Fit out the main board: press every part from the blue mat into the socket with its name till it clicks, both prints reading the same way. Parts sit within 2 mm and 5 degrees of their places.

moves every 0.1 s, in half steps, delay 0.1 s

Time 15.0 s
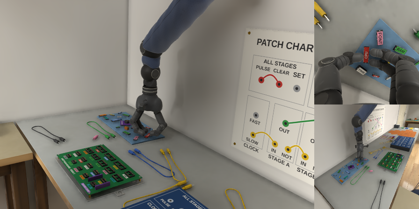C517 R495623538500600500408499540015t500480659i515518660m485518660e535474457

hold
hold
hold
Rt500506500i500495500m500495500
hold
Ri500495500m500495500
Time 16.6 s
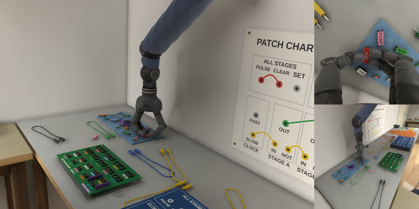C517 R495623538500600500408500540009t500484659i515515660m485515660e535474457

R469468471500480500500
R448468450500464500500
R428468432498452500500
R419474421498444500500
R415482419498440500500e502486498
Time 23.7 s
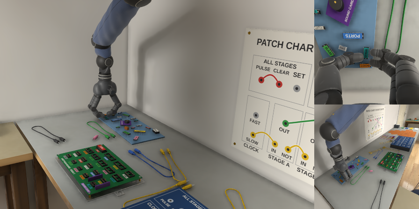C517 R443623586500600500414500448014t500481659i515518660m485518660e483482499

R498504498
hold
hold
Rt500505500i500496500m500496500
Ri500495500m500495500
Rt500505500m500495500
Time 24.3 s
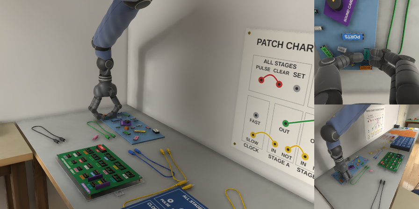C517 R443624586500600500414500449013t500482659i515517660m485517660e482483499

Rt500500499i500499500m500499500
Rt500502498i500498499m500498499
Rt500504497i500497498m500497498
Rt500505497i500496498m500496498
hold
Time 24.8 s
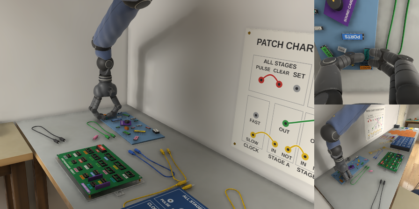C517 R443624586500600500414500449009t500484659i515515660m485515661e482483499

Rt500506497i500495498m500495498
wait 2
R498486498t500509495i500493496m500493496
R498476496t500510494i500492496m500492496
R503474480t500511494m500491496
R507478458
R514480428
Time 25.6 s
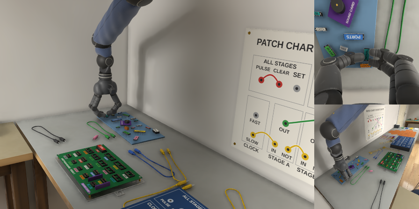C517 R444621584500600500414500449008t500484659i515515660m485515660e485481498

R519480403500498500500
R524480387e588478445
R524482381498498502500e584480443
R524486379e578488443
R524488379498498500500e572490442
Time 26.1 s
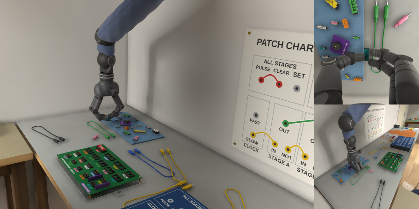C517 R449616559500600501415501447008t500484660i515515660m485515661e507474485

R524490381498496500500e568492440
R524490379e566494436
R524492379e564498432
R524494381498498500500e560498432
R526498381e558498430
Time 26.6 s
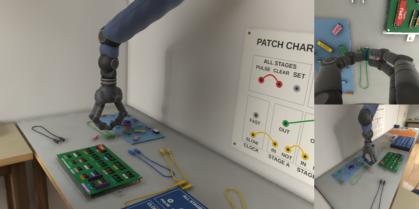C517 R457614527500600501416501446008t500484660i515515660m485515661e527471467

R526498381498498500500
R524498379496498500500
R524498381e551506422
R524502381498498500500e549506418
R524504381e551504412
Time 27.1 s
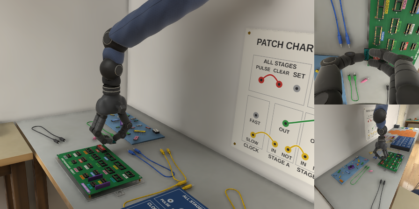C517 R464614495501600500417501444008t500484660i515515660m485515661e543471446

R524506381498496500500e545510409
R524508383e545516401
R524510385e544532385
R522512391500498500500
R517512417
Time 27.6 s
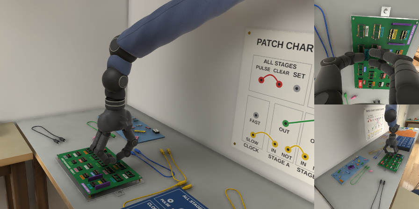C517 R472616464500600500418500442008t500484660i515515660m485515661e555475421

R510512446e514516440
R503506476498500500500e509512464
hold
hold
R498498498
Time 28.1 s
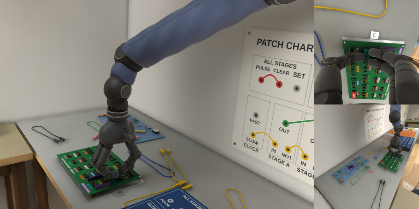C517 R475619451500600500419500442008t500484660i515515660m485515661e558479407

R498498498
R496500498
R496504500
R496506500
R496506500
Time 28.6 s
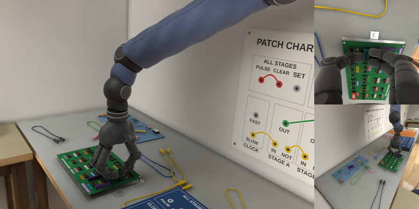C517 R475619451500600500419500442008t500484660i515515660m485515661e558479408

R498508498
R498512498
R498520496
R498526496
R498530496
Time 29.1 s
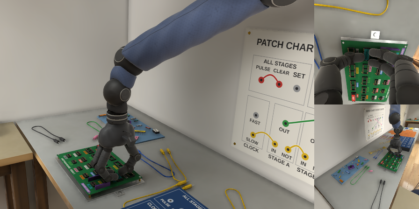C517 R474621451500600500419500442009t500483658i515515660m485515660e558480408

R498534498
hold
hold
R500522496
R500510496t500509498i500494499m500493499
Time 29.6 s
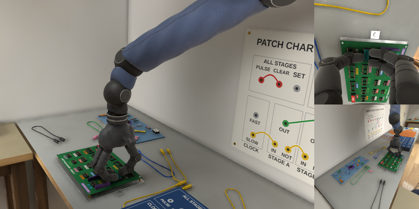C517 R474622451500600500419500442010t500483657i515515658m485515658e558481408

R498500496t500503499i500498499m500497499
R498492496t500499499i500500499m500500499
Rt500499499
hold
R496494498
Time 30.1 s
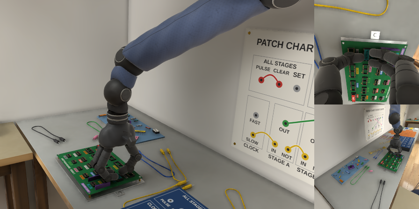C517 R475621451500600500419500442010t500483657i515515658m485515659e558481407

Rm500501500
Rt500500501i500501501m500501501
Rt500499501m500502501
R498498500i500502502m500502501
Rt500499501m500502501
R496498500m500501501
Ri500501501
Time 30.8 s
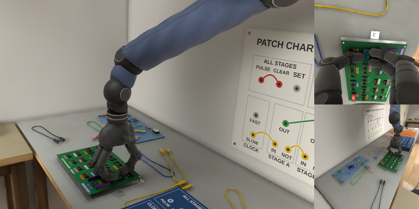C517 R475621451500600500419500442013t500481658i515517659m485517659e558480408

hold
hold
R498492498
R500486502500496500500
R503480518500484500500e504482500
R509480538500468500500t500497500i500503500m500502500
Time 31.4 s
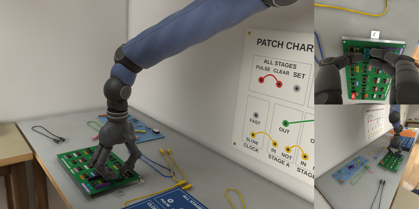C517 R475619452500600500420500439014t500481658i515517660m485518660e558480407

R516480565500442500500
R523480587500422500500t500498500
R529482597500414500500m500501500e491480538
R529486599502412500500e484480545
R529490599502412500500e486480546
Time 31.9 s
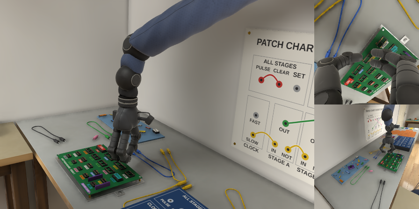C517 R481614473500600500472499404019t500478658i515520660m485520660e556475415

R527492597502412500500e484482547
R529492597502412498500e478482555
R529494597502412498500e478488553
R527496599502412500500e474488557
R527500597502412500500
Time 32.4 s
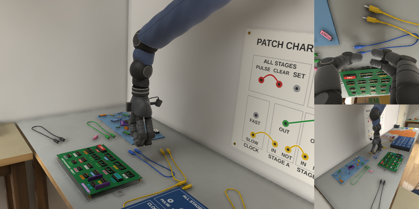C517 R489614500500600500551500414019t500478658i515520660m485520660e551469430

R529500597502412500500
R529504595502412498500e464488567
R529506597502412498500
R527508597502414500500
R529510597502412500500e449490574
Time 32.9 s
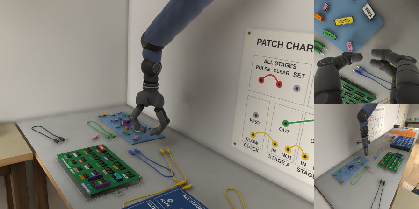C517 R497616527499600499598500479019t500478658i515520660m485520660e542466448

R527512597502412500500
R521512581504428498500
R514514551502452498500
R509512530502468498500
R505506516502482498500e463474541
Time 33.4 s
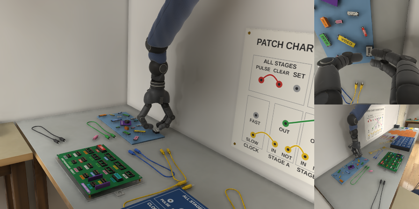C517 R503620547499600499591501541019t500478658i515520660m485520660e529464465

Re473474529
hold
hold
hold
hold
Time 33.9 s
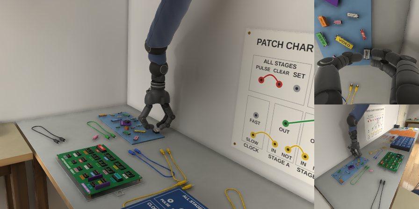C517 R503621549500600500589500546019t500478658i515520660m485520660e524459470

R498502498
R496506498
R496508498
R498508498
R498506498
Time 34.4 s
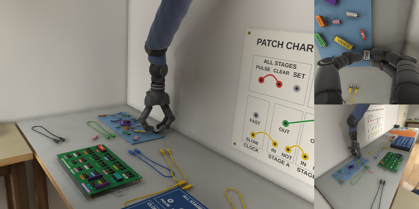C517 R503623549500600500589500546019t500478658i515520660m485520660e524460470

hold
hold
Rt500505500i500496500m500496500
Ri500495500m500495500
Rt500505500i500495500
Rt500504500i500495500m500495500
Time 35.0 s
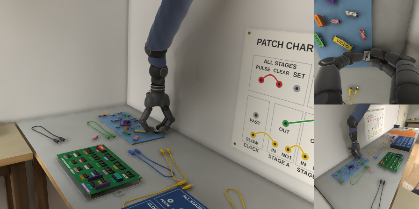C517 R503623549500600500589500546013t500482658i515518660m485517660e524461471

Rt500500499i500499499m500499499
Rt500502498i500498498m500498498
hold
Rt500504498i500497499m500497499
hold
Rm500496499
Rt500505498i500496499
R498496498t500505497
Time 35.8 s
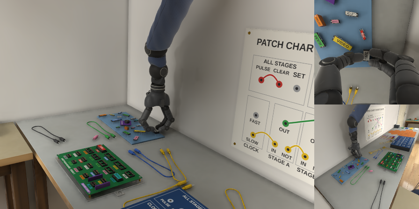C517 R503623549500600500589500546011t500482658i515516660m485516660e524461471

R498488498t500506497i500496498m500495498
R498478496500502500500t500507497i500495498
R495472482500514500500t500507496m500494497
R489474462500532500500t500508496i500494497e535508463
R484476439500554500500t500508495m500493497e554526440
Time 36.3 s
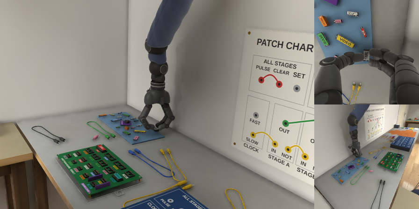C517 R503619546500600500592500539011t500483659i515516660m485516660e526459468

R483478423500570500500
R481482413500578500500t500509495i500493497m500492497
R475482409498584500500
R475486405498588502500t500510494i500492496m500491496e557568408
R477486407500588500500e555572402
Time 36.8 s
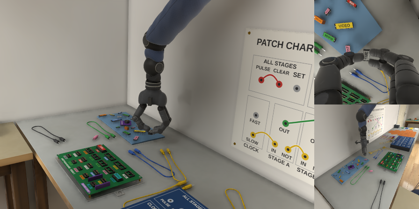C517 R498614525500600500596500471010t500482659i515515660m485515660e540463450

R481490401498588500500e543544415
R477490405498588500500e530520435
R475496405498588500500e528516437
R475496407500586500500e526512437
R475498405500588502500e522514437
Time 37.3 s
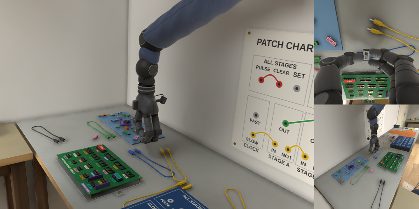C517 R493613499501600501544500410010t500482659i515515660m485515660e552474428

R477500403498588502500e522510437
R477504403498588502500
R477504403498590500500
R475508401498592500500
R475512399500592500500e514510438
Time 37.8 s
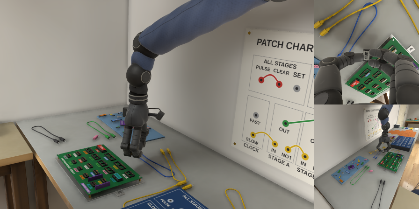C517 R487614473500600500463500407010t500482659i515515660m485515660e558477410

R479514413500580500500
R484514437498560500500
R489512464498536500500
R494504486
hold
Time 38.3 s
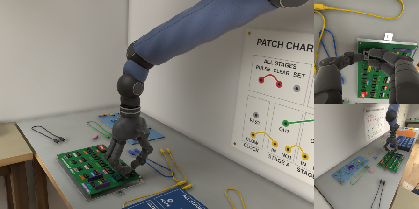C517 R483618456501600500419501441010t500482659i515515660m485515660e560480400

hold
hold
R498500498
R498504498
R498506498
R498506500
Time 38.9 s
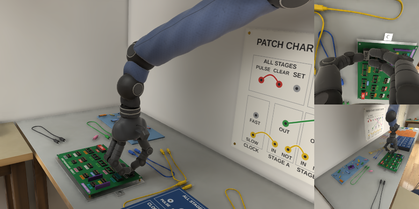C517 R483618456501600500419500441010t500482659i515515660m485515660e560481400

R498510500
R498512498
R498520498
R498526498
R498530498
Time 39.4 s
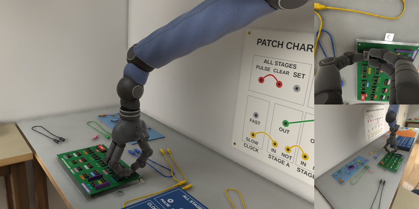C517 R483620456501600500419501441011t500482658i515515659m485515659e560482400

R500532498
R500532498
hold
R498520498
R498508498t500508498i500493499m500493499
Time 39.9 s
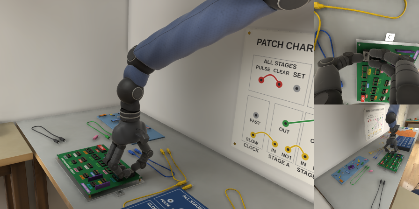C517 R483621456501600501419501441012t500481656i515516657m485516658e560482400

R498498498t500503500i500498500m500497500
R498492498t500499499i500500499m500500499
R498490498500500500500i500501499
hold
hold
